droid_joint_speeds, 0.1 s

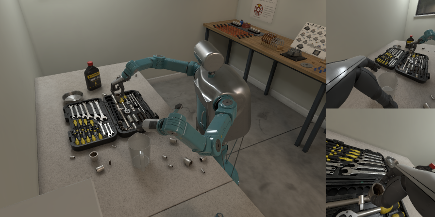R joints 108 31 -81 81 60 -83 75, 685 -180 986, 6 16 -98, 92 -40 -1, 21, tips 15 21 124, 15 70 125, 6 45 63. L joints 94 54 -16 65 96 -112 11, 521 395 1144, -21 -58 -79, -94 34 0, 96, tips 15 12 123, 21 -106 124, 4 -106 125. Torso joints 192. Base. Camera 628 1178 1807, -15 -80 -57, -98 18 1

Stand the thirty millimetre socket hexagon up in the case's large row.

[-0.09, -0.05, 0.04, -0.76, -0.07, 0.30, -0.41, 0.94, 0.000, 0.000, 0.000, 0.000, 0.000, 0.000, 0.000, 0.000, 0.000, -0.01, 0.01, 0.01, 0.02, 0.01, 0.00, 0.01, 0.00, 0.000, 0.000, 0.000, 0.000, 0.000, 0.000, 0.000, 0.000, 0.000, 0.000, 0.000, 0.000, 0.00]
